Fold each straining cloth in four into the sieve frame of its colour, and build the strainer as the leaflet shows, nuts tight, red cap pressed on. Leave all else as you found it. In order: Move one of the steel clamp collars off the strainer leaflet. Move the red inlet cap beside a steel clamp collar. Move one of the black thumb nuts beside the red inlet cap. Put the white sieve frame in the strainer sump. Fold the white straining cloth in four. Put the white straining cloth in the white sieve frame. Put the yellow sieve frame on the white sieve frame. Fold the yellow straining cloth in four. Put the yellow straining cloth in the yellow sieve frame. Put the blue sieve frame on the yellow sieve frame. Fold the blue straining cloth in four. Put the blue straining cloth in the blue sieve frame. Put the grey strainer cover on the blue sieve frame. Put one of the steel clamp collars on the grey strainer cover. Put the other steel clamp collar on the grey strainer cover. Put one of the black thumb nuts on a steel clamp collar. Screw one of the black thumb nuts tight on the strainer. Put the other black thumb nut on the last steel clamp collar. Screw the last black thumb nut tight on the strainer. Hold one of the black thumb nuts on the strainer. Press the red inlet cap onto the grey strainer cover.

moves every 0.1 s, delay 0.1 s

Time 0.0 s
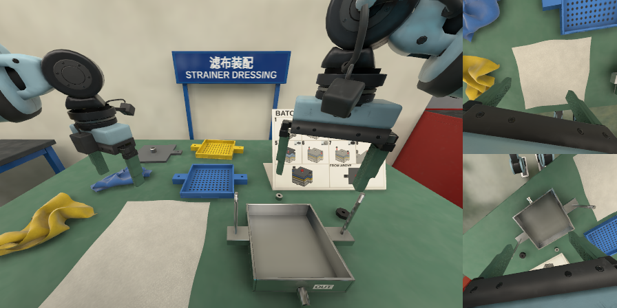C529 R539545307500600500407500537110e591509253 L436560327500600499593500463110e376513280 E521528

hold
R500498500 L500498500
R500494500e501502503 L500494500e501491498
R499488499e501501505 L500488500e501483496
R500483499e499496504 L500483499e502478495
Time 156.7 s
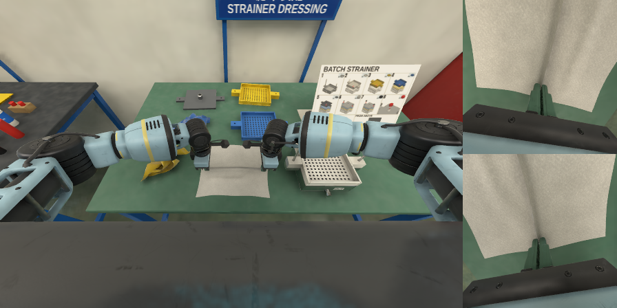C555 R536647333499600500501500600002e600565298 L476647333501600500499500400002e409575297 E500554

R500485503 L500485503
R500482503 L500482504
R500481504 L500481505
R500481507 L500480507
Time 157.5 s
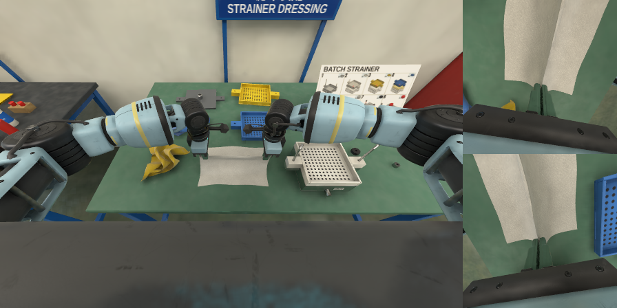C555 R536632339499600500501500600002e600558300 L476632340501600500499500400002e410568300 E500554

R500484514 L500484514
R500484515 L500484515
R500485515 L500485515
R500485515 L500485514
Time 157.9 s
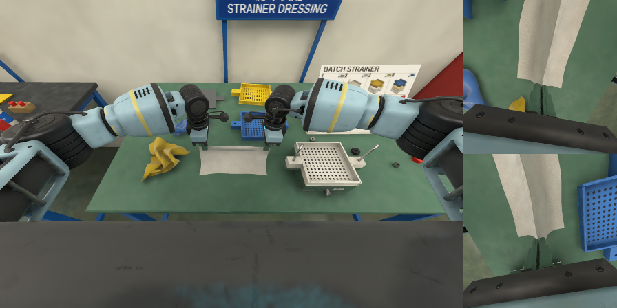C555 R536625346499600500501500600002e598554301 L476625346500600500499500400002e412564302 E500554

R500484514 L500484514
R500485514 L500484514
R500485514 L500485514
R500487512 L500488512e507489504
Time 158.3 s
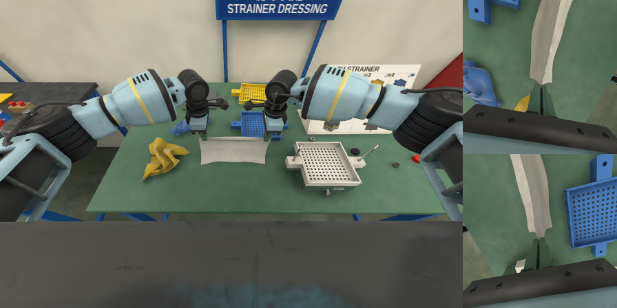C555 R536618352499600500501500600002e595551303 L476618352501600500499500400002e416561304 E500554

R500489510 L500490510
R500493507 L499492507
R500496504 L500495504
R500498502
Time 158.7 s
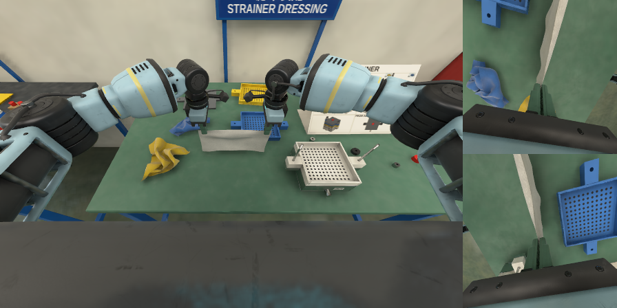C555 R536614355499600500501500600002e593550303 L476614356501600500499500400002e417558305 E500554

L500500501
hold
hold
L500500500
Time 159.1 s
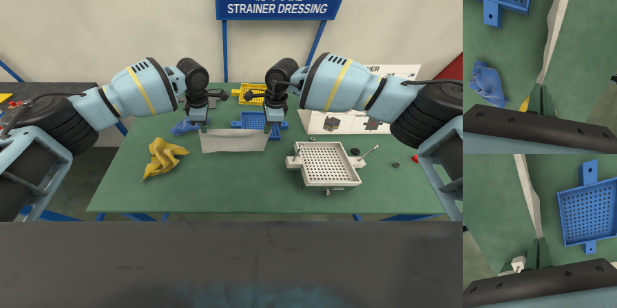C555 R536614355499600500501500600002e593550303 L476614356500600500499500400002e418558305 E500554

hold
hold
hold
hold
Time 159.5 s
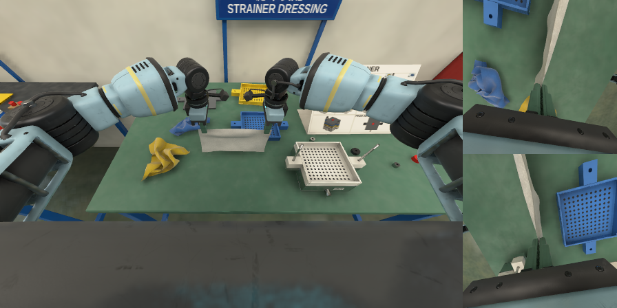C555 R536614355499600500501500600002e593550303 L476614356500600500499500400002e418558305 E500554

hold
hold
hold
hold
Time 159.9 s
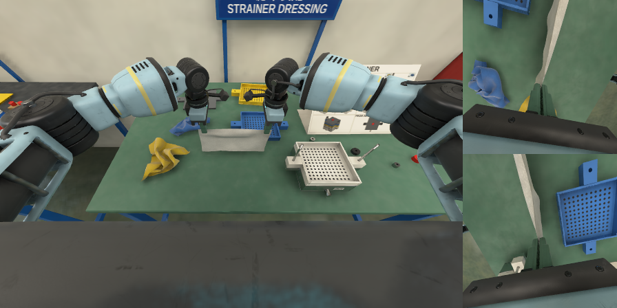C555 R536614355499600500501500600002e593550303 L476614356500600500499500400002e418558305 E500554

hold
R500502498 L500502497
R500504495501500499500 L500504495501500500500
R501506492503501499500 L499506492502500500500
R501508490504501500500 L499507489503500501500
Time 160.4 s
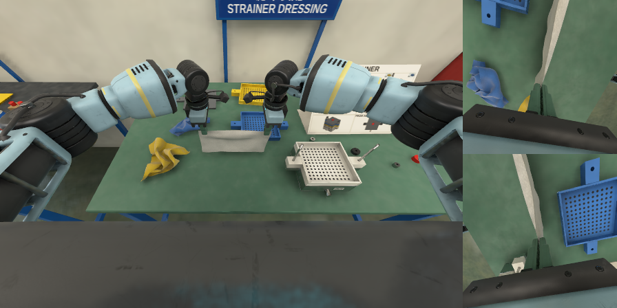C555 R536616353500600502501498600002e594550303 L476616354500600502499502400002e416559304 E500554

R500510487504500500500 L500509486504500501500
R501511485504500500500 L500510484504500500500
R500512485504500500500 L499511484504500500500
R500512485504500500500 L500512485504500500500
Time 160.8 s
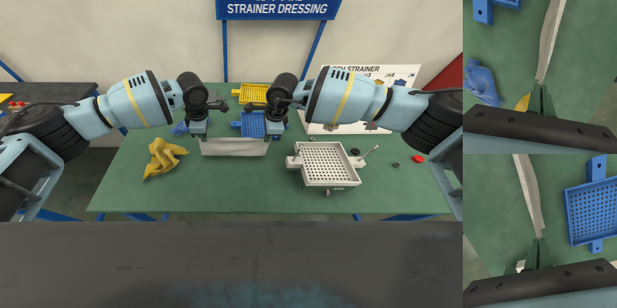C555 R536620348500600508502492600002e598551301 L476619348500600507499507400002e412561302 E500554

R501512485504500500500e509501496 L500513485504500500500
R501512486505500500500 L500512485504500500500
R500512486505500500500 L500512486504500500500
R500512485504500500500 L500512486505500500500
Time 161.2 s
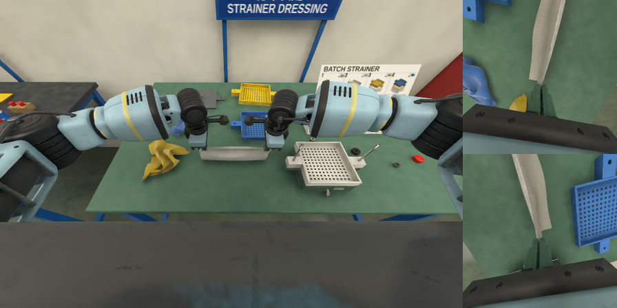C555 R536625341500599516502484599002e603553299 L476625341500599514499514401002e406564300 E500554

R500513485504500500500 L499513485505500500500
R500513485504500500500 L500512485504500500500
R501512485504500500500 L500512485504500500500e495504497
R501511485505500500500 L500512485505500501500
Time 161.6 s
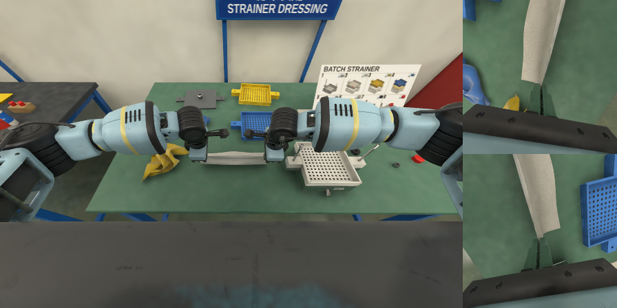C555 R536631334500598522502478598002e606556297 L476631334500598521498521402002e403567297 E500554

R500512485505500500500 L500511485505500500500
R500512485504500500500 L500512485504500500500
R500511485504500500500 L500512485504500500500
R500511485505500500500 L500512484505500500500
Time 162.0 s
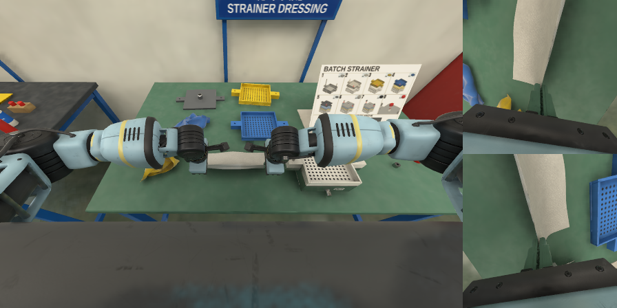C555 R536635328500596528502472596002e607559296 L476635328500596527498527404002e402569296 E500554

R500511485505500499500 L500511484505500500500
R500511484504500499500 L500511484504500500500
R500511484505500500500 L500511485504500500500
R501511485505500500500e501508497 L500511485505500501500
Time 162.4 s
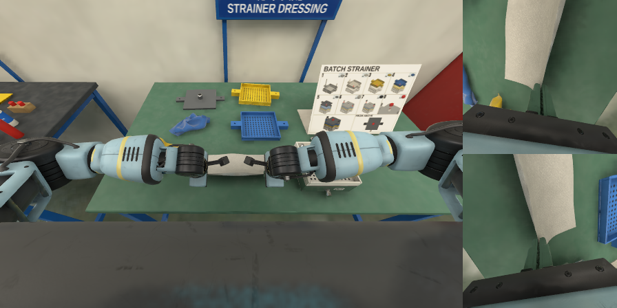C555 R536640321500594535501465594002e608563294 L476640321500594534498534406002e400574294 E500554

R501510487504500500500 L500510486504500501500
R500507490503500500500 L500508489503500500500
R500506492502500500500 L499506493502500500500
R500503495 L499503495502500500500
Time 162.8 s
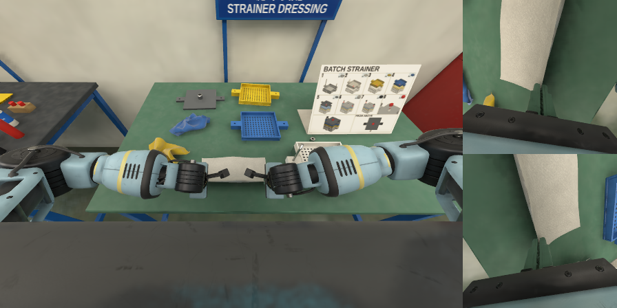C555 R536644316500592540501460592002e609567293 L476644316500592539498539408002e400578292 E500554

hold
hold
R500501500
hold
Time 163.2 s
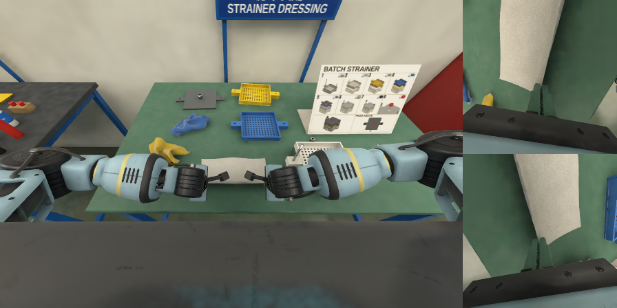C555 R536644315500591540501460591002e609568293 L476644315500591540498540409002e400579291 E500554

hold
L500500500
R501500500501500500514 L500500500500500500514
hold
R500500500
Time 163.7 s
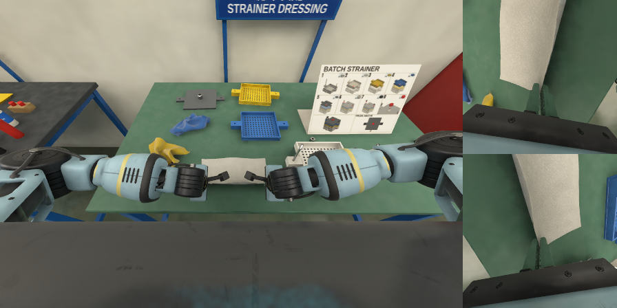C555 R536644315500591541501459591011e609568293 L476644315500591540498540409013e400579291 E500554

hold
hold
hold
R500499495497500500500 L501499495498500500500
R500497491495500500500 L501497490495500500500
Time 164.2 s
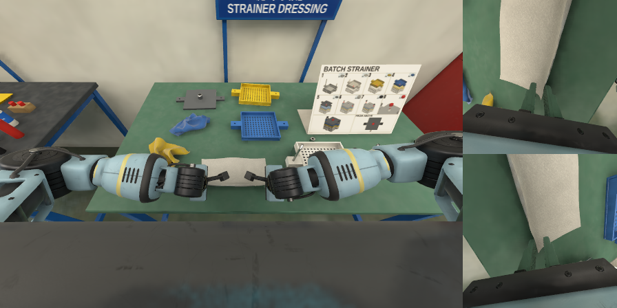C555 R536644315500591541501459591016e609568293 L476644315500592540498540408016e400579291 E500554

R500493487493500500500 L500492486492499500500
R500490486491500500500 L499487486490499500500
R500483489489500500500 L498480489488499500500e496485504
R500478493489498500500 L494476495488499499500e493481504
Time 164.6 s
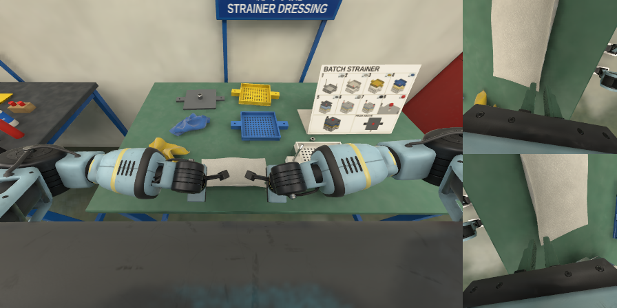C555 R536641310500596530501470596016e610566293 L476640309499596528499528404016e400577292 E500554

R500476500490495499500 L487476501491497499500e487482499
R500478504492491498500 L480479505493495499500
R499478509494489499500 L477479508495494499500
R500481510495487499500 L476482508496494500500
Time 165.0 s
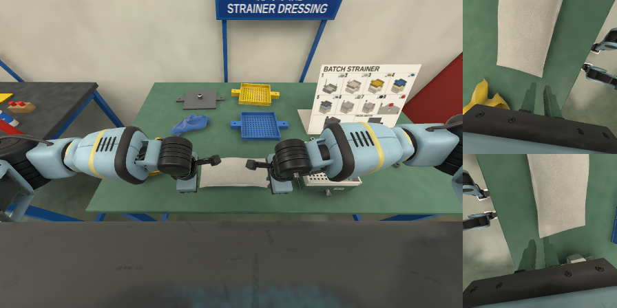C555 R536630311499599515489485598016e611556294 L468629311500599515506515401016e392568290 E500554

R500480511496487499500 L476482509496494500500
R500480511496487498500e498482503 L476481509496494500500
R500481511495487498500 L476481508495494499500
R500481511495487499500 L476481508495494499500
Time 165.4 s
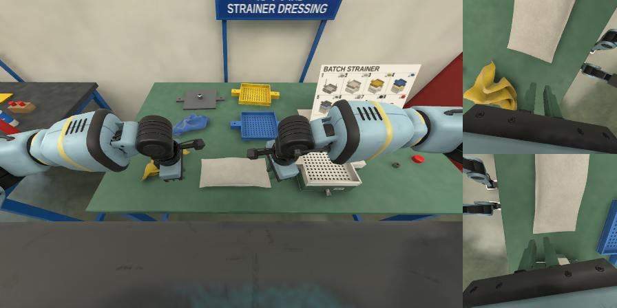C555 R536622315499600510472490596016e611551294 L459622314499600510514510401016e386564287 E500554

R500480511496487499500 L476482509496494500500
R501480510496487498500 L477482509496494500500
R500483509496488498500 L480484507496494500500
R500487508497491499500 L483487505497496500500
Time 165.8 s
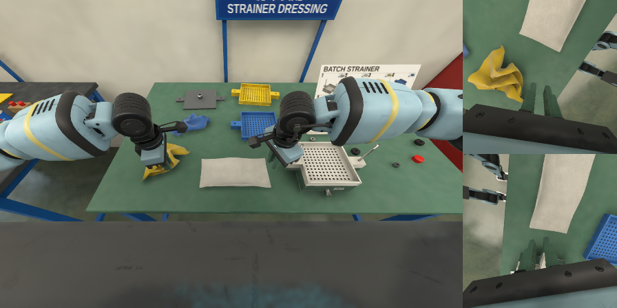C555 R536614319500600503454498589016e609546295 L448614317500600503523503403016e380559283 E500554

R500491506498494500500 L488491504498497500500
R501494503499496500500 L493495503
L497498502
hold
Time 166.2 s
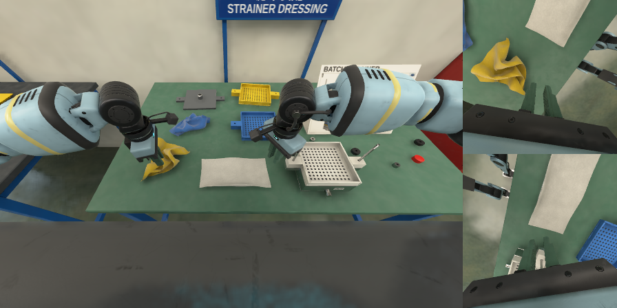C555 R536610321500600500446500584016e608544296 L444610319500600500527500404016e377557280 E500554

hold
R499500502500502499529 L503500499500498499529
R498501505500505499500 L506501498500496499500
R496502507500509500500 L509502498500494499500
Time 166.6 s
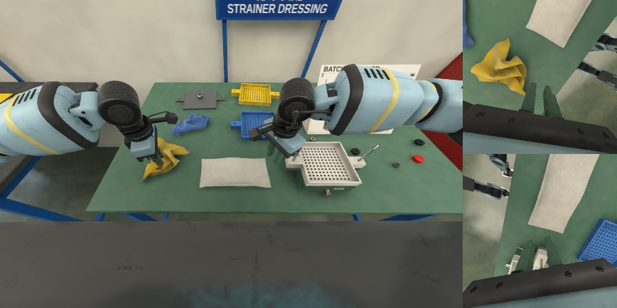C555 R536610322501600500448500585030e608544296 L445610319500600500529500404023e377557280 E500554

R494503508500512501500 L511503497500492499500
R493503511500515500500 L514503497501490499500e506500506
R493504512500517500500 L515503496501489499500
R492504512500517500500 L516503496501489499500
